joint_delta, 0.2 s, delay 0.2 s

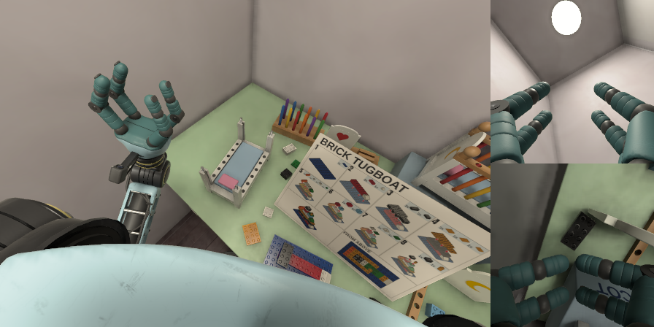R joints 65 101 -97 78 103 -60 -112, 270 -656 102, 0 0 -100, 10 100 0, 5, tips 19 -10 109, 19 11 109, -19 11 109, -19 -11 109. L joints -28 5 7 137 -9 64 98, 293 214 490, 14 -27 95, -2 -96 -27, 46, tips 19 31 131, 19 -31 131, -19 -31 131, -19 31 131. Torso joints 732. Base. Head 14 59. Camera 116 16 657, 50 13 -86, 25 -97 0

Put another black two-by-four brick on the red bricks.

R462428434433556595444501t500500500i500500500m500500500r500500500 L500500500500500500500501t500501499i500500500m500500500r500500500
